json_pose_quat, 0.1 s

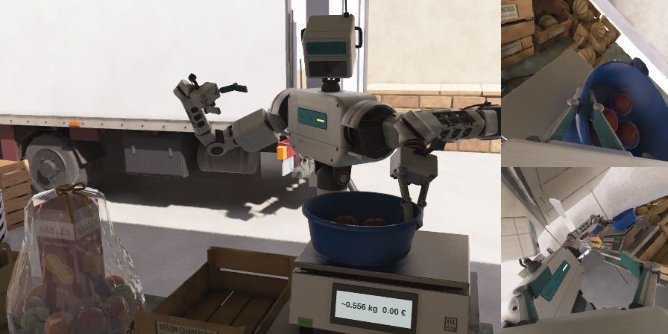R 394 -99 422, -40 91 -7, 84 34 -42, 144. L 340 827 233, 46 58 -67, 89 -34 31, 9. Camera 1155 1763 657, -39 -89 -24, -91 41 -3
{"right": {"position": [0.394, -0.099, 0.422], "rotation": [0.638, -0.521, -0.512, -0.243], "gripper": 0.144}, "left": {"position": [0.340, 0.827, 0.233], "rotation": [0.095, -0.719, -0.566, -0.392], "gripper": 0.009}}

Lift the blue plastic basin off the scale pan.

{"right": {"position": [0.394, -0.098, 0.422]}, "left": {"rotation": [0.092, -0.717, -0.568, -0.393], "gripper": 0.000}}
